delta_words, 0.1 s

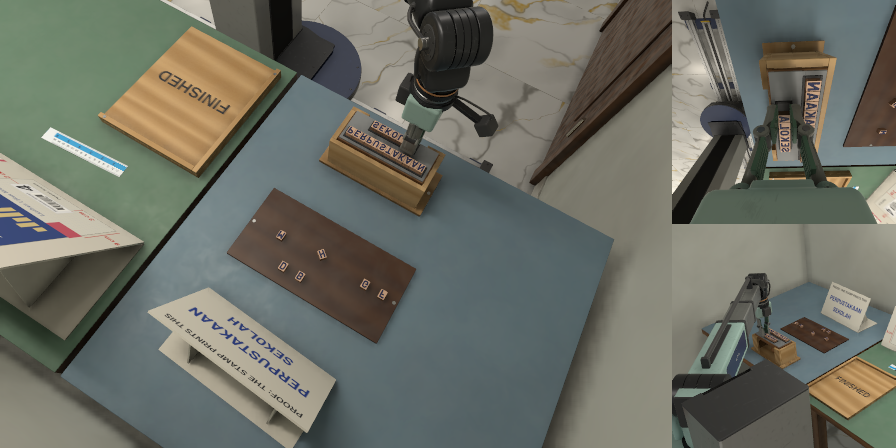R 177 635 416, 0 100 0, -50 0 -87, 15. Camera 743, 7 92 37, 100 -7 0

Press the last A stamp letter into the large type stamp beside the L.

R up 3 tipaway 0 close 15
